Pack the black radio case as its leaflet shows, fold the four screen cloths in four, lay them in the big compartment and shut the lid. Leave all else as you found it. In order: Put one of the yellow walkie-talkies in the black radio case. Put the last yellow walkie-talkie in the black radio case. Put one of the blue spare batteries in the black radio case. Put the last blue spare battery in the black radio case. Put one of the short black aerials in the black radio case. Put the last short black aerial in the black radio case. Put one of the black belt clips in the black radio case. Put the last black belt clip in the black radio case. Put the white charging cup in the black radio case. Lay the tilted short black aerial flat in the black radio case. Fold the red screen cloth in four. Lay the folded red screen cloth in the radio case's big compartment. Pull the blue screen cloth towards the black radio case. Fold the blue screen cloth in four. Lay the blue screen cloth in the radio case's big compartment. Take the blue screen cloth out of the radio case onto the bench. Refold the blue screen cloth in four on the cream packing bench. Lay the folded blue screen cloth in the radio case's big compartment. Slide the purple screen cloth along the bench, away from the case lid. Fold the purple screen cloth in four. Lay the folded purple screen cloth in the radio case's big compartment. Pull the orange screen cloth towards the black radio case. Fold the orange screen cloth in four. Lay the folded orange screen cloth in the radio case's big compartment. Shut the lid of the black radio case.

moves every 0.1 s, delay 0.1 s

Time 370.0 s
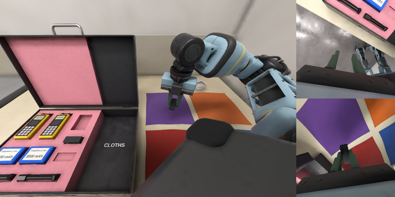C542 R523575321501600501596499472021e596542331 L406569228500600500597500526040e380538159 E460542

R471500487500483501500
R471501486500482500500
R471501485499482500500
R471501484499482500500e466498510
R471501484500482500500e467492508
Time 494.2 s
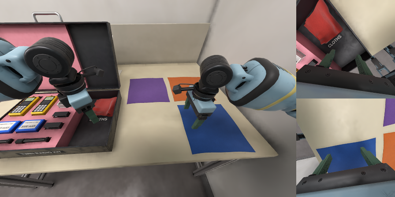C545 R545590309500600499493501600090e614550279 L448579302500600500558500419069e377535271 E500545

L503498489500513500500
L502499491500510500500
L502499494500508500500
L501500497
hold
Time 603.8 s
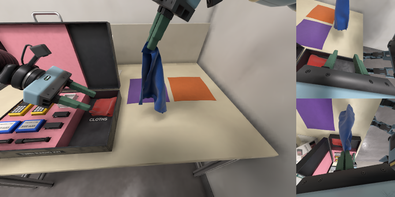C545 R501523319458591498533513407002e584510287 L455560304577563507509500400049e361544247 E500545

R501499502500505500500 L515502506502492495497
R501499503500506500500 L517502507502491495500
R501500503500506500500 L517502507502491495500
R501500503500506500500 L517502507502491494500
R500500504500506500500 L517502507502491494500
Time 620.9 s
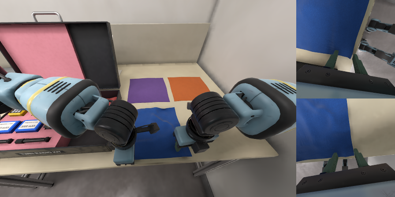C545 R535596282500600501597500524050e612539280 L484600277499600500506500400048e408535291 E500545

R502487509500483500500e501491498 L499487503
R502492510500482499500e501492499 L499488505
R502493511500482499500 L499488506
R501494511500482500500 L498489508
R501495511500482500500 L498491510
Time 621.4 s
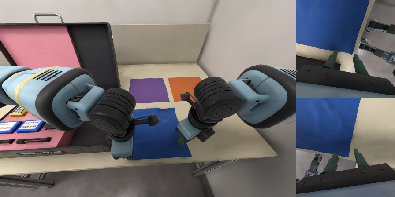C545 R536592288500600500584500554050e613536280 L483595280499600500506500400048e407532290 E500545

R501494511500483500500 L498491512500500499500
R501494511500483500500 L498492512
R501494511501482500500 L498493513
R502495511501482500500 L498493514
R501496511500483499500 L498494514
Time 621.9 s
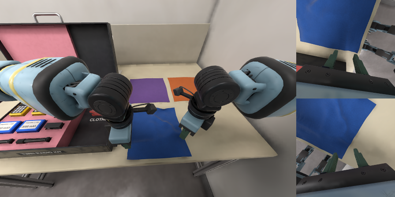C545 R536589294500600500561500579050e613536280 L482590287500600500506500400048e404530289 E500545

R501497512500483499500 L498495514
R500499512500482500500 L498497514
R500501513500482500500 L499498514
R499503513501482500500 L500499515
R499503512501482500500 L500500515e504499501
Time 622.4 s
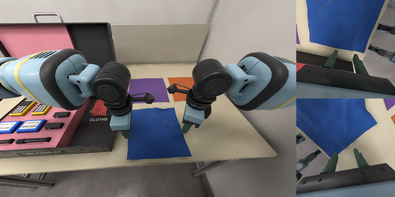C545 R536588301500600500532500595050e611537281 L481589295500600500506500400048e404531289 E500545

R499503512500483500500 L500502515e504499501
R500503513500483500500 L501502515e502501501
R500503512500484500500e497500502 L501502514e502501500
R499501510501486500500 L500502512
R499500508501489500500 L500502509
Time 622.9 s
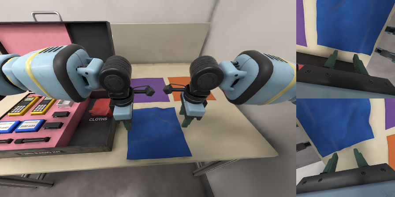C545 R536589307500600500501500600050e610537282 L481588302500600500506500400048e405530289 E500545

R500501506500492500500 L501502507
R500501503500496500500
hold
hold
hold
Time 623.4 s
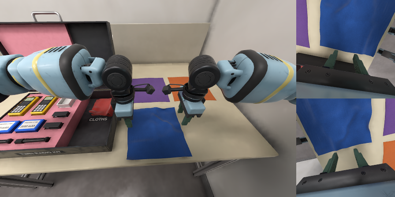C545 R536589308500600500494500600050e609537283 L482589304500600500506500400048e406530289 E500545

hold
R499505499 L500505499
R498510497500499500497 L499511497
R497516494 L499517495
R496519493 L499521494500499501497
R496521495 L499523494
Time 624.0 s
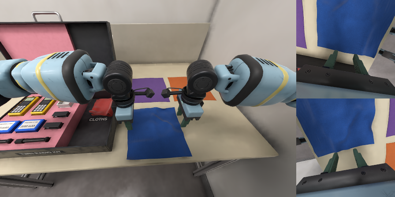C545 R535594306500600500493500600047e609541283 L481594303500600500507500400048e405534290 E500545

R497521496 L500523496
R498517498 L500518498
R499512499 L500512499
L500505499
hold
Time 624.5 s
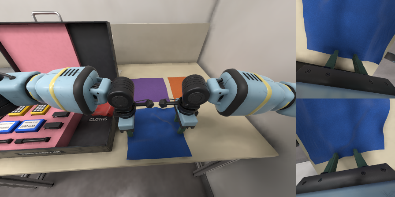C545 R534603305500600500493500600047e608545283 L481604301499600500507500400045e406539290 E500545

R500500500 L500500500
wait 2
R500501500 L500501500
R500502500 L500503500
R500503500 L500504500
R500503500 L500503500
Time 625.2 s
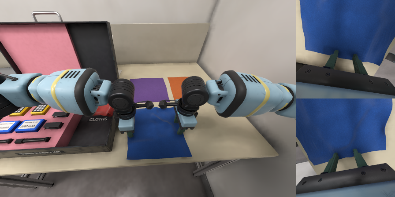C545 R534604305500600500493500600047e608545283 L481605301500600500507500400045e406539290 E500545

R500503500500500500497 L500503500
R500503500500500500509 L500504500
R500503500 L500504500
R500503500500500500494 L500504500500500500494
hold
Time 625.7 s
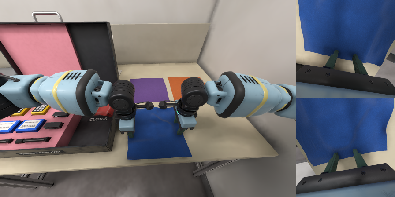C545 R534604305500600500493500600040e608546284 L481606301500600500507500400041e406540290 E500545

L500504501500500500490
hold
L499503501500500500510
hold
hold
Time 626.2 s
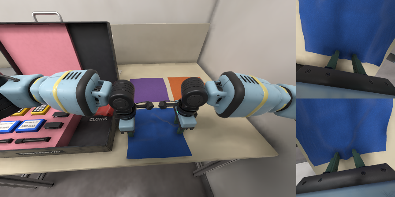C545 R534604305500600500493500600040e608546284 L481606301500600500507500400041e406540290 E500545

hold
hold
L500504500
hold
hold
L500503500
hold
hold
hold
R500502500 L500504500
hold
R500503501
L499503500
hold
hold
L500504500
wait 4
L500503500
hold
hold
R500502500 L500504500
hold
R500503501
hold
L500503500
hold
L500504500
hold
hold
hold
L500503500
hold
L500504500
hold
hold
hold
L500503500
hold
hold
L500504500
R500503500500500500495 L500504500500500500493
hold
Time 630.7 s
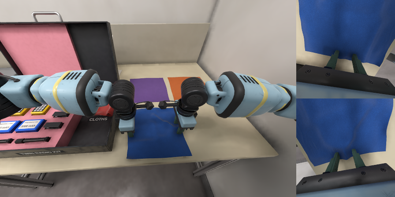C545 R534604305500600500493500600036e608546284 L481606301500600500507500400035e406540290 E500545

hold
hold
R500503501500500500495 L499503500500500500495
hold
R500503500500500500494 L500504501500500500495
hold
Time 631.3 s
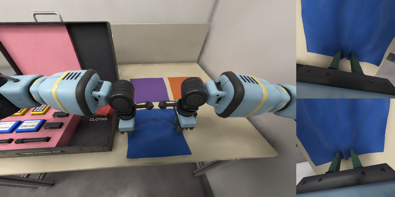C545 R534604305500600500493500600025e608546284 L481606301500600500507500400025e406540290 E500545

hold
hold
R500503500500500500496 L499503500501500500495
hold
R500503501500500500494 L499504500500500500495
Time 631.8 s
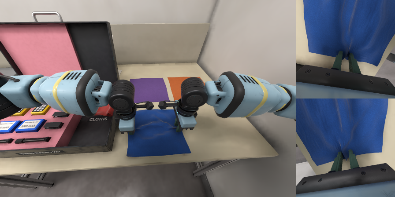C545 R534604305500600500493500600020e608546284 L481606301500600500507500400020e405540290 E500545

hold
R500503500500500500493 L500504501500500500492
R500503500500500500493 L500504501500500500492
R501503501500500500495 L499504500500500500495
hold
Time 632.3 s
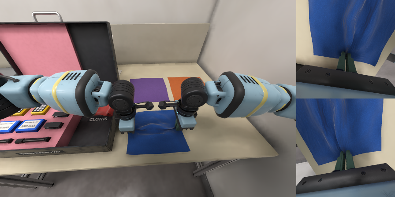C545 R534604305500600500493500600003e608546284 L481606301500600500507500400003e405540290 E500545

R500503500
hold
hold
L499503500
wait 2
R500498502 L499499502499500501500
R500492505 L499493505
R500485508 L499486508
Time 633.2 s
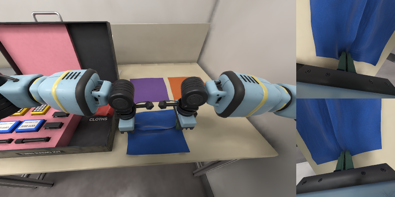C545 R534603306500600500493500600002e608545284 L481604302499600500507500400002e406539290 E500545

R500481510 L499480509
R500479511499500500500 L499478511
R500477511 L499478512
R500477512 L499478512
R500478513 L499477512499500500500
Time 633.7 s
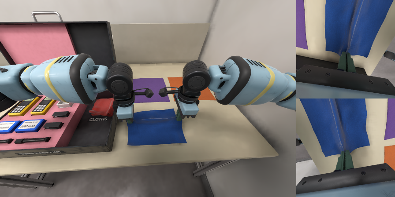C545 R534591312500600499493501600002e606540285 L481593308499600500507500400002e406534290 E500545

R499479514 L499478513e502487500
R499479515 L499479515e504487499
R499479515 L499480515
R499480515 L499480515
R499481515 L499480515
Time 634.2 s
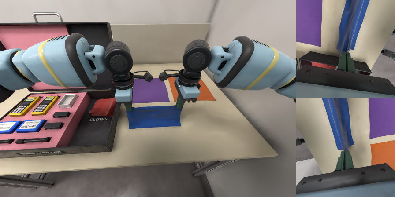C545 R533580320500600499493501600002e602535287 L480582316499600499507499400002e408529290 E500545

R499482514 L499482514
R500491506 L500490506
R500501497 L500500497
R501509488e506500497 L500509489
R501514483 L501515484
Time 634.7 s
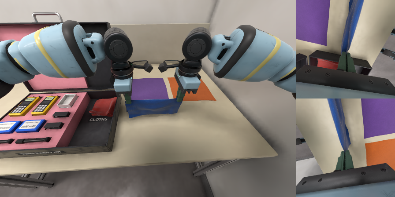C545 R533577321500600499493501600002e602533287 L480578317499600499507499400002e408528290 E500545

R502517481 L501517481
R502518481 L501517481e496504499
R501518481 L501518481
R501517481 L501518481
R501517481 L501518481
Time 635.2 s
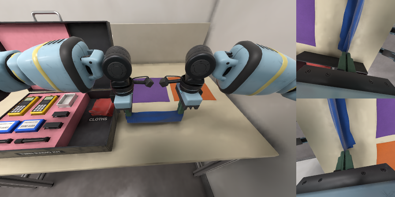C545 R534586310500600500493500600002e606537284 L480587307499600499507499400002e406531289 E500545

R501518481 L502518481
R501518481 L502517482
R501517481e507506496 L501518482
R501517481e507505496 L501518481
R501517481 L501517481
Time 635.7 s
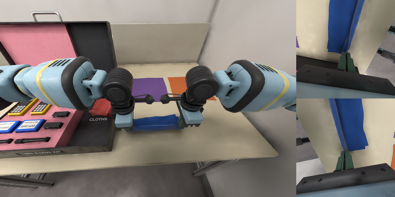C545 R534596300500600500493500600002e610541282 L481597297499600499507499400002e405535290 E500545

R501516482 L501516482
R501514485 L501514485
R501510488 L501511488
R501508491 L501508492
L500505496
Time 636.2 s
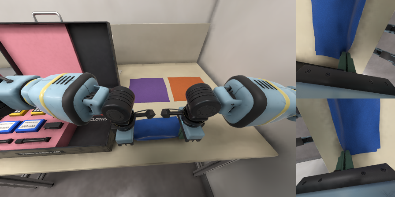C545 R535603293500600500493500600002e611545281 L482604289499600499507499400002e405539290 E500545

R500502499
hold
L500500500
R500500500500500500510 L500500500500500500510
R500500499500500501506 L500500498500500500506
R500500497500500501508 L500500497501500499514
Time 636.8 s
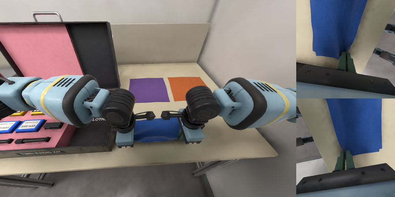C545 R535603292500600500493500600012e612546281 L482604289499600499507499400012e405540290 E500545

R500499495 L501499495
R500499493500500500517 L501499494500501500518e500495500
R501499493 L501499493500501500500
R501500493500500500506 L501499493500500500507
R500499493 L500499493
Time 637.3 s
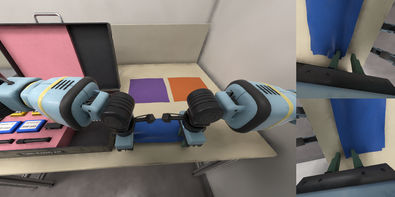C545 R535604290500600500493500600039e612546281 L482605286500600500506500400040e405539290 E500545

R500496495 L500497495
R500495497 L500495496
R500495497 L500494497
R500497496 L500496496
R501499494 L501500495
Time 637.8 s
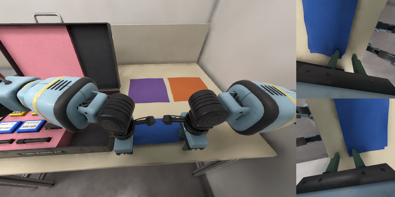C545 R535602287500600500493500600040e613545280 L482603284500600500507500400040e405538290 E500545

R501502494 L501503494
R500504495 L500505494
R500505495 L500505495
R500505496 L500505497
R500504498 L501504498
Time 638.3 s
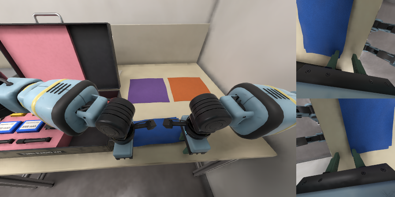C545 R535603284500600500493500600040e613546280 L482605281500600500507500400040e406540290 E500545

R500503498 L501503498
R500502499
hold
hold
hold
R501491502500503500505 L499492501500497500503
